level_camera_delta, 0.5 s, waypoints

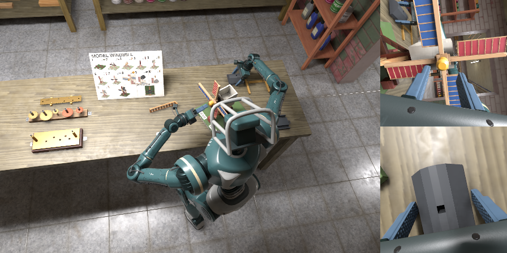R 422 1454 1148, -35 94 -5, -16 0 99, 92. L 165 1225 761, 82 -1 57, 18 -94 -28, 46. Base. Camera 1472, 6 88 46, 100 -7 0

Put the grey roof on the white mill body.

R500493500500500499483 L500500500
